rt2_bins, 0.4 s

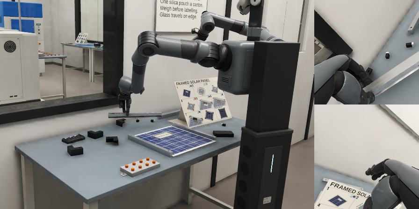R 502 60 426, 0 0 -100, 100 0 0, 96, tips 17 -13 122, 29 106 123, 6 107 125, -18 107 121. L 520 468 104, 0 -6 -100, -99 13 -1, 13, tips 16 -32 123, 25 -61 125, 6 -61 124, -13 -42 57. Base. Camera -1239 1071 620, 88 -40 -24, -40 -91 4

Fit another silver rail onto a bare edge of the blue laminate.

0 128 128 128 128 128 128 0 128 128 128 128 128 128 128 128 128 128 128 128 116 126 127 124 128 183 255 128 128 128 128 128 128 128 128 128 128 128 128 128 128 128
